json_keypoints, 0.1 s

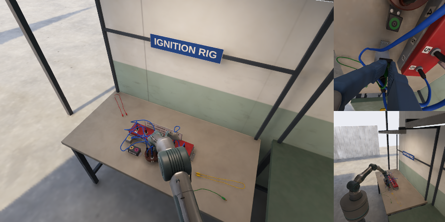R 683 139 113, 6 -44 -90, 91 -34 23, 8. Base. Camera 70 152 1179, 70 5 -71, 8 -100 2
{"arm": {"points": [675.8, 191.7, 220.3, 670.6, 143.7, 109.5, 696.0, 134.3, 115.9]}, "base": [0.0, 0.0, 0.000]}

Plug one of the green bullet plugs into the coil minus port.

{"arm": {"points": [675.9, 190.2, 215.9, 674.3, 141.2, 105.9, 692.5, 134.5, 110.4]}, "base": [0.0, -0.1, 0.000]}
